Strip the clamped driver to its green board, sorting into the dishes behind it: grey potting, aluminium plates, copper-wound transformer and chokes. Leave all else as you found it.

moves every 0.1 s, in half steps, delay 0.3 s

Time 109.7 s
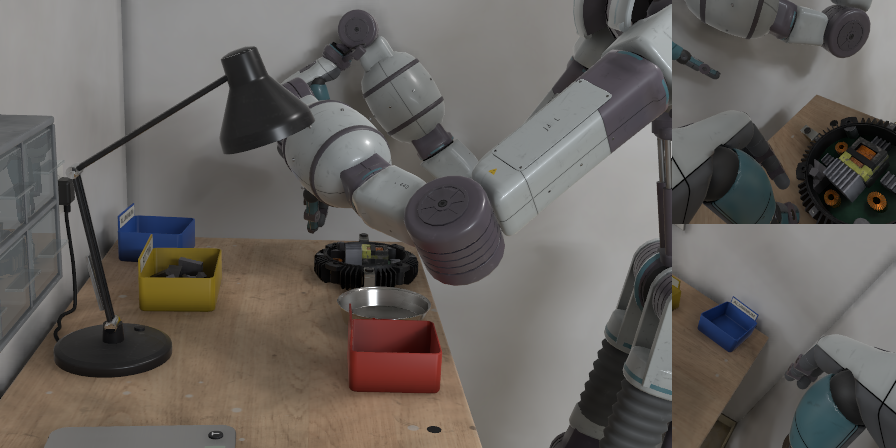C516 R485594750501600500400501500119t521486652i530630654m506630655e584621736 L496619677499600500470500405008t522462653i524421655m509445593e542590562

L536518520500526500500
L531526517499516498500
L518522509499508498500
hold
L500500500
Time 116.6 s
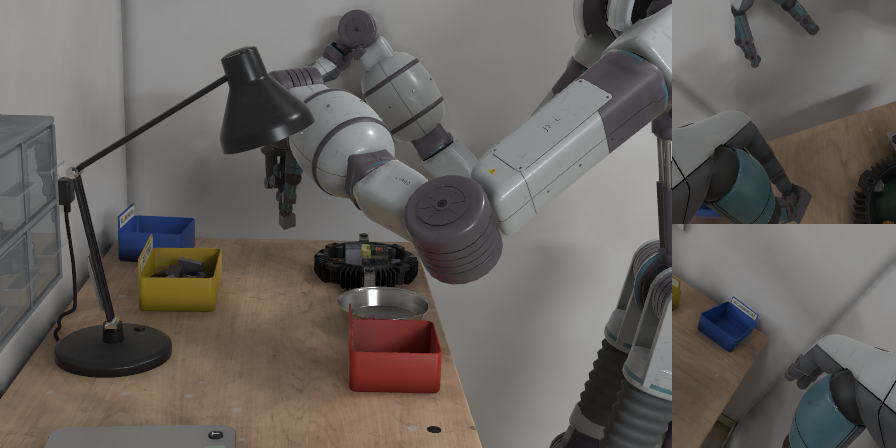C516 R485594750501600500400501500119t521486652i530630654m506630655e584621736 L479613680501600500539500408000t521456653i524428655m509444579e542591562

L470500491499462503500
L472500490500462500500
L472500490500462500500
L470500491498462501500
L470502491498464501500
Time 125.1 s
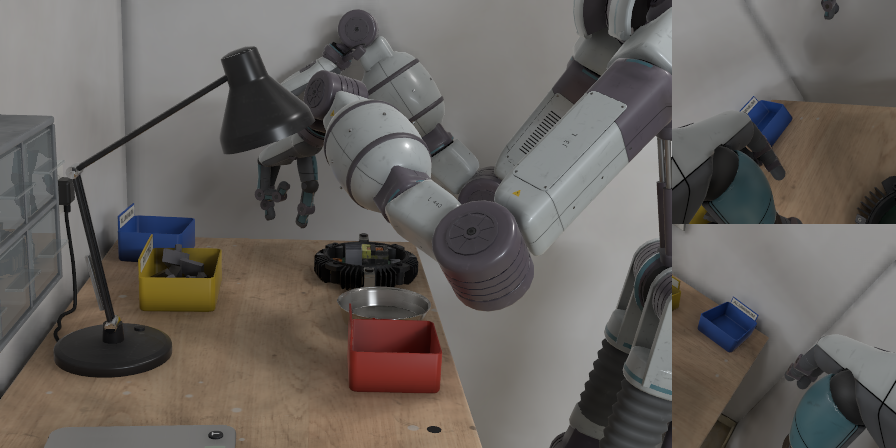C516 R485594750501600500400501500119t521486652i530630654m506630655e584621736 L483614668499600499577500437031t521477653i521406655m509446593e551596553

L538500509501538497500
L539504511499538498500
L539506511500538500500
L538506509502536499500
L540506508501536497500
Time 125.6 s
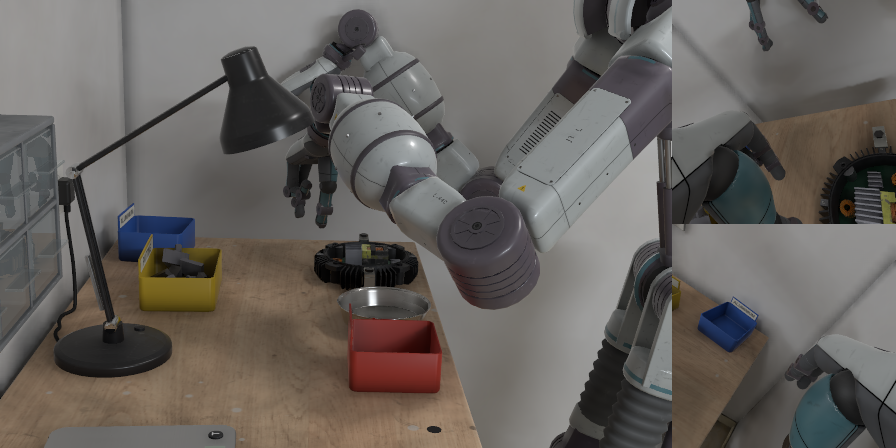C516 R485594750501600500400501500119t521486652i530630654m506630655e584621736 L493614670500600500553500415031t521477653i521406655m509446593e552594549

L540510508499538498500
L541518510499538498500
L541526510499536498500
L532536509499526498500
L523542505500514500500
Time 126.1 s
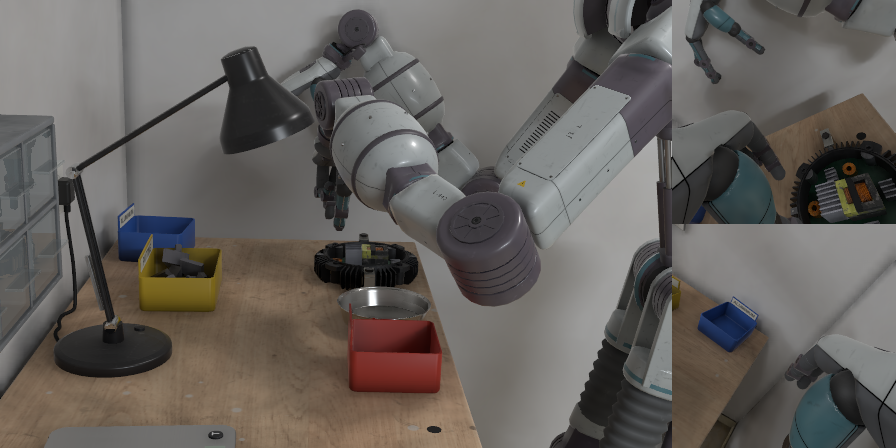C516 R485594750501600500400501500119t521486652i530630654m506630655e584621736 L505616673499600500517500401031t521477653i521406655m509446593e551592548

L511530503500506500500
hold
hold
hold
L502510499
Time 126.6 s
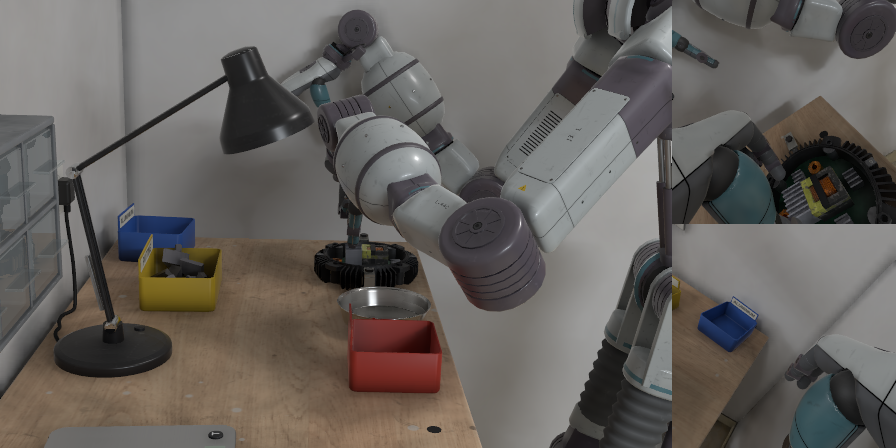C516 R485594750501600500400501500119t521486652i530630654m506630655e584621736 L512624674500600500500500400031t521477653i521406655m509446593e553595548

L504520499
L502526499
L500528500
L501524502
L500518500
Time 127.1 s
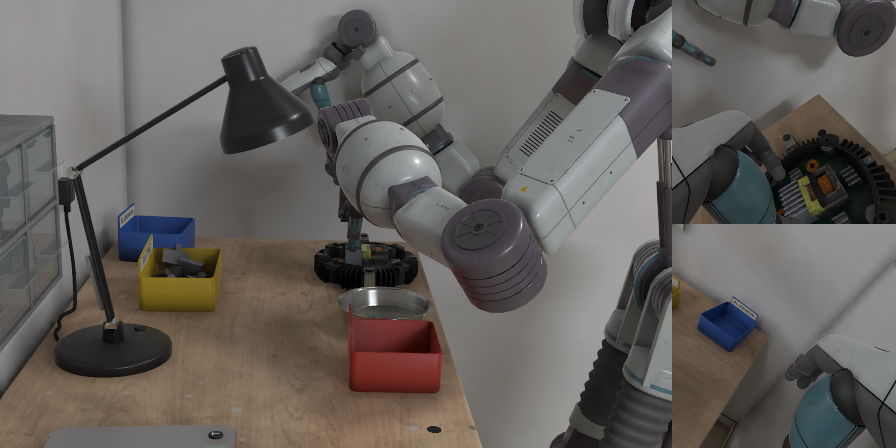C516 R485594750501600500400501500119t521486652i530630654m506630655e584621736 L512627674500600500500500400031t521477653i521406655m509446593e554596548

hold
L500502500
Lt500498500i500502500
Lt500495500i501506500
hold
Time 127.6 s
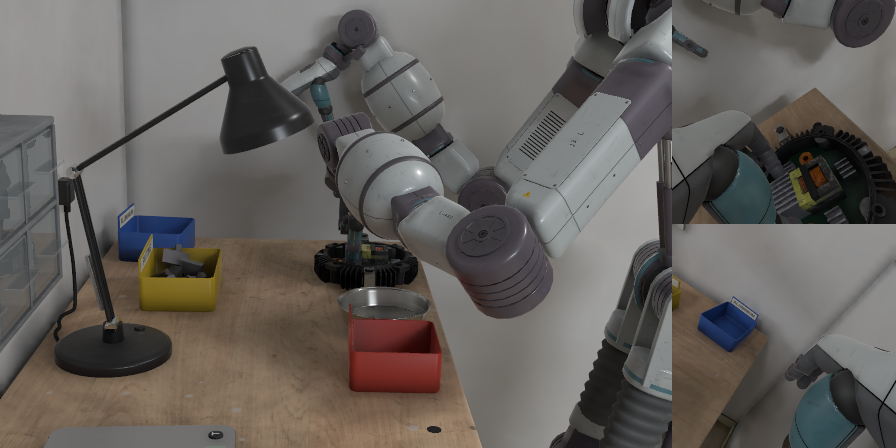C516 R485594750501600500400501500119t521486652i530630654m506630655e584621736 L512632674500600500500500400031t521477653i521406655m509446593e555597548

Lt500496500i501506500
Lt500496500i500505500
Li500501500
Lt500496500
Lt500500499i500503500
Lt501489498i502515497m500500498
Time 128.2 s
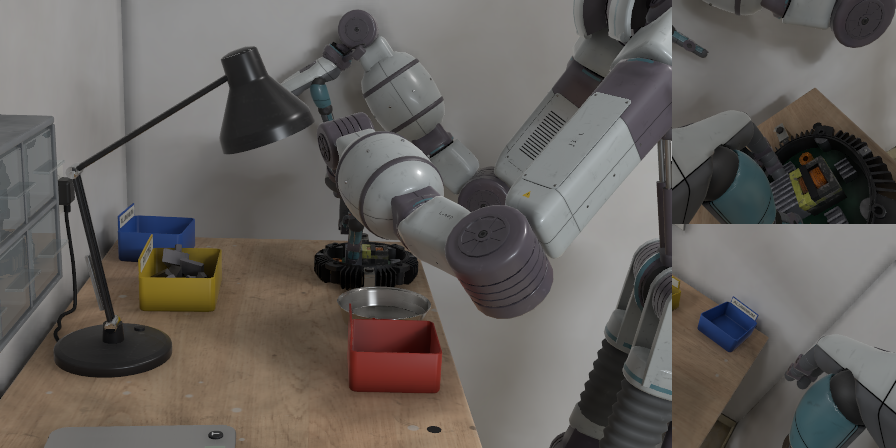C516 R485594750501600500400501500119t521486652i530630654m506630655e584621736 L512632674500600500500500400022t521471653i522413655m509446593e555597548

Lt502477494i504527493m500501496
Lt503469490i506534488
Lm500500496
L501498497t503469490i505533488m500500496
L501494497m500500496
L502492499m500500496
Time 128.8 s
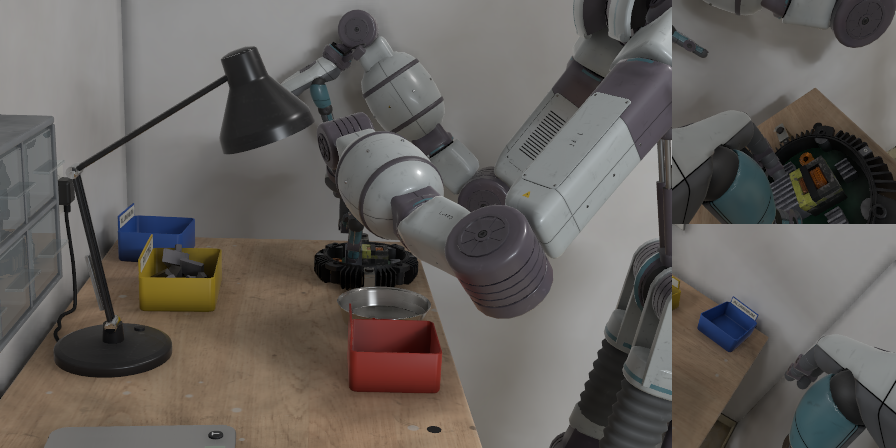C516 R485594750501600500400501500119t521486652i530630654m506630655e584621736 L512632674500600500500500400017t522468653i524415655m509446589e556597548

L500490500
L500494500m500500496
L500492500
L500490500m500500496
L500488500
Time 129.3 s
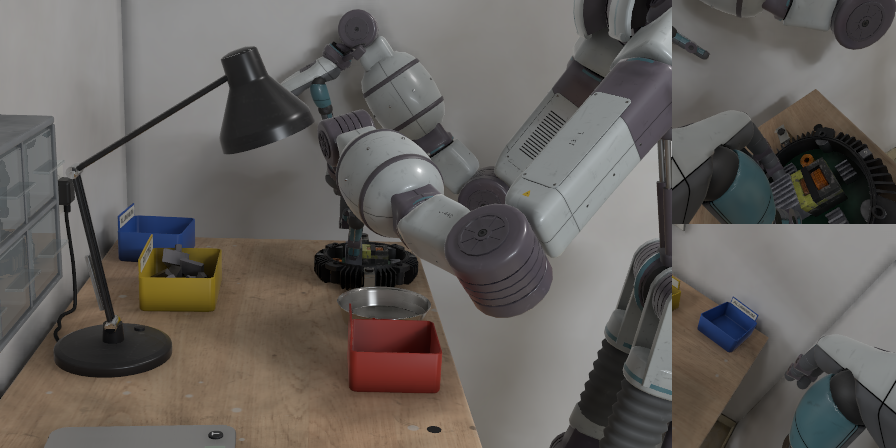C516 R485594750501600500400501500119t521486652i530630654m506630655e584621736 L512630674500600500500500400018t521469653i522415655m509446584e555597548

L500488500m500499498
hold
L500498500
hold
hold
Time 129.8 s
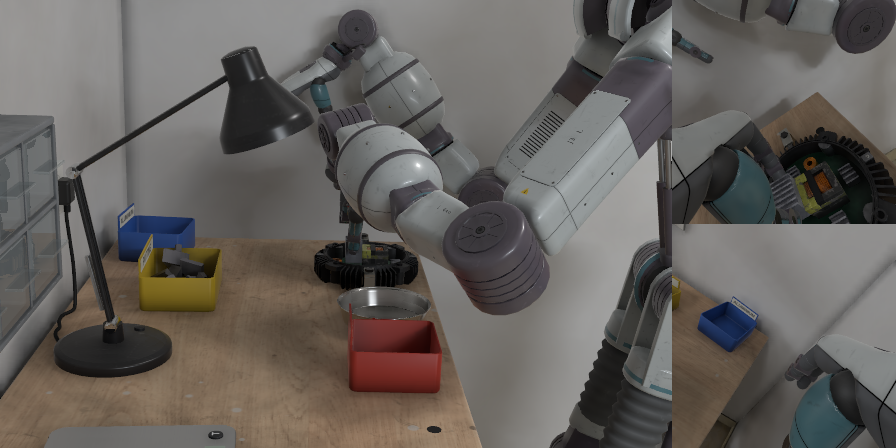C516 R485594750501600500400501500119t521486652i530630654m506630655e584621736 L512627674500600500500500400018t521469653i522415655m509445579e554596548

L500474500t503471491i505531490m500499500
L494450502t503474492i505528491
L465442509500496500500t502476494i504526493
L432450518501490497500t502478494i504524493
L407466524501482497500t502479495i503523494
L397482525500478500500t502480495i503522494
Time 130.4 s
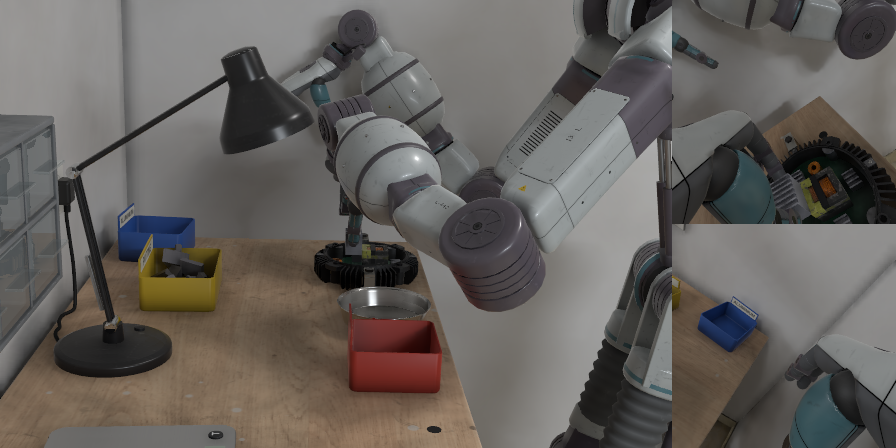C516 R485594750501600500400501500119t521486652i530630654m506630655e584621736 L511621674499600500501500400019t521469653i523415655m509444579e551593550

L393494526498476501500
L393498526499474503500t502480495i503521494
L393500526501474502500t502481495
L393500526501474502500i503520495
L393500526501474502500
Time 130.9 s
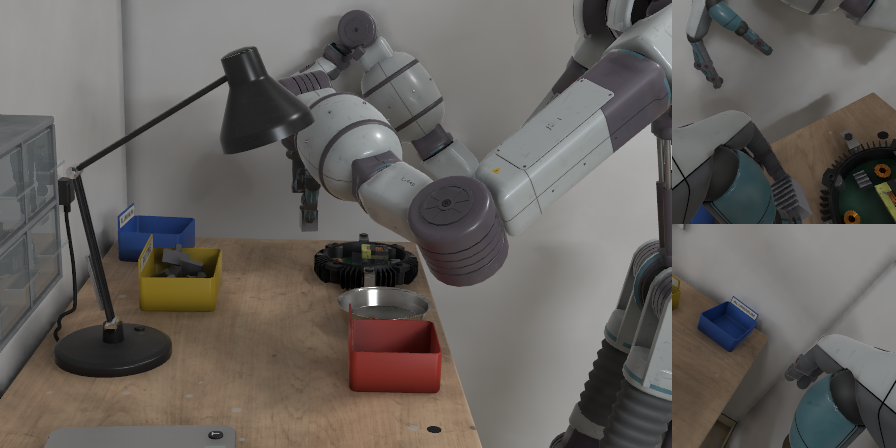C516 R485595750501600501400501500119t521486652i530630654m506630655e584621736 L488615680501600500516500401019t521469653i522415655m509444579e542589560

L391500527499474504500t502481496
L393502526499474504500e467474559
L393500528499474504500e467470561
L393502526499476503500e470468569
L393500526501476502500e471464574
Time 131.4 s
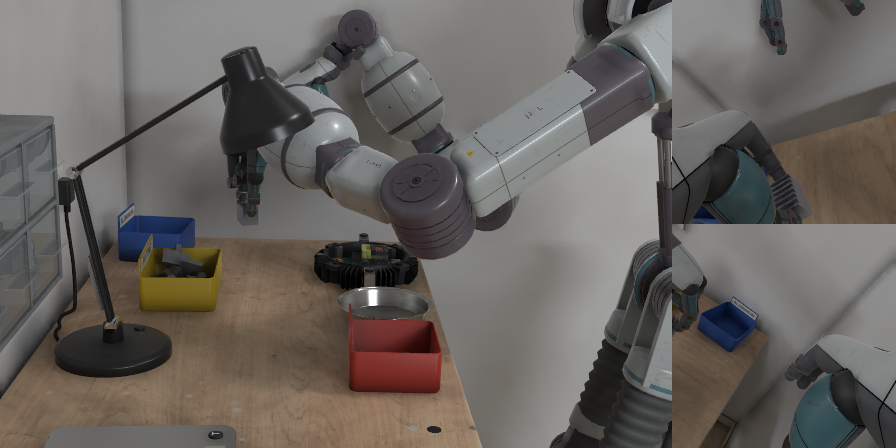C516 R485594750501600501400501500119t521486652i530630654m506630655e584621736 L456615688502600500541499409019t521470653i522415655m509444579e531583579

L393502526501476504500e473460578
L397506527499478504500
L416510521499486504500
L440512515499494504500
L468508506
